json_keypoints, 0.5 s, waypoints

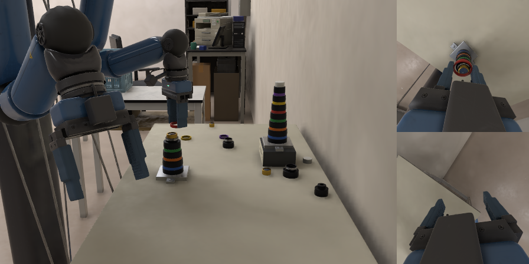R 395 -398 243, 36 -21 -91, -50 -87 0, 94. L 264 193 160, 0 1 -100, 76 -65 0, 43. Base. Camera 689 -862 480, -31 90 -30, 95 32 -1
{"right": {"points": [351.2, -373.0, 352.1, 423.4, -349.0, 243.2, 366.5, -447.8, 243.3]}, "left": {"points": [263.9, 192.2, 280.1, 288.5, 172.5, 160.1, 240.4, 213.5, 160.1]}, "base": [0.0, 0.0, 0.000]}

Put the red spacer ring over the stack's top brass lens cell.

{"right": {"points": [351.4, -372.9, 352.1, 423.7, -348.8, 243.2, 366.8, -447.6, 243.3]}, "left": {"points": [255.0, 170.3, 268.8, 275.5, 153.8, 148.8, 233.9, 187.2, 148.9]}, "base": [-0.1, 0.1, -0.001]}
